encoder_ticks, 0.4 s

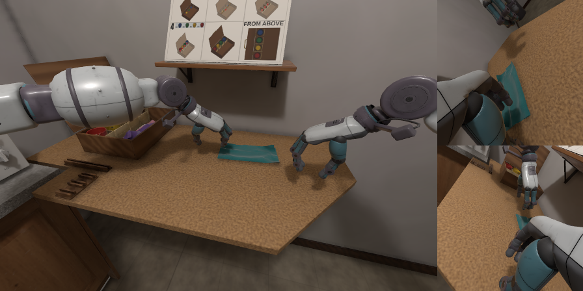R joints 110 60 -65 113 96 -69 -11, 681 -183 1006, 0 0 -100, 46 89 0, 40, tips 21 28 153, 30 88 155, 6 88 154. L joints 132 50 -98 100 98 -46 -39, 821 143 983, 39 8 -92, -19 98 1, 73, tips 22 -11 153, 30 -104 155, 6 -105 154. Torso joints 353. Base. Head 10 32. Camera 248 15 1325, 84 14 -52, 17 -99 0
3303,2726,1304,3331,3145,1265,1920,40,21,28,153,30,88,155,6,88,154,3550,2616,935,3182,3162,1526,1606,73,22,-11,153,30,-104,155,6,-105,154,353,0,0,2048,2159,2407

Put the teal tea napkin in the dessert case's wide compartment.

3301,2726,1304,3330,3144,1267,1919,40,21,28,153,30,88,154,6,88,154,3506,2550,961,3106,3208,1529,1495,73,22,-11,153,30,-105,154,6,-104,154,355,0,0,2048,2157,2407
